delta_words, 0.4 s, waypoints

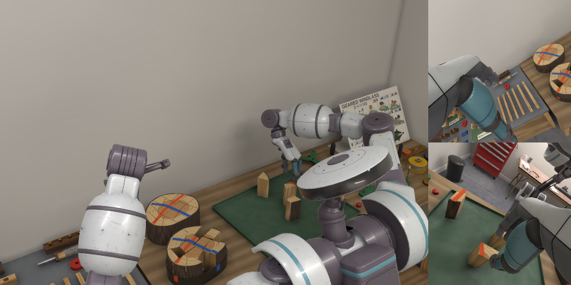R 315 1202 1725, 1 100 -2, 46 -2 -89, 42, tips 21 27 153, 30 90 155, 6 89 154. L -253 852 1063, 0 100 0, 52 0 -85, 119, tips 21 14 152, 30 -130 154, 6 -130 154. Base. Camera 1368, -1 52 86, 100 1 0

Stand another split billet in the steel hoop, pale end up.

R right 6 down 56 away 3 tipaway 0 open 2t500499500i500501500m500502500 L right 0 B500500500
